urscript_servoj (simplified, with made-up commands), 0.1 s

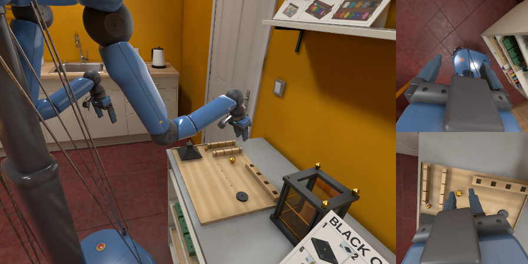R joints 21 17 95 2 -88 -6, 585 -403 177, 39 -11 -92, -26 -97 1, 32. L joints 6 -27 138 0 -99 0, 303 239 157, 20 2 -98, 10 -99 0, 94. Torso joints 831. Base. Camera -267 -737 671, 72 50 -48, 59 -80 6
right: servoj([0.3679, 0.2929, 1.6552, 0.0324, -1.5352, -0.1001])
right: rq_move(167)
left: servoj([0.1023, -0.4724, 2.4130, -0.0022, -1.7327, -0.0023])
left: rq_move(0)
set_torso([0.831])
set_base([0.000, 0.000, 0.0000])

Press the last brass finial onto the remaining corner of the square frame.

right: servoj([0.2889, 0.2610, 1.6191, 0.0544, -1.4691, -0.1326])
set_base([0.000, 0.000, 0.0002])
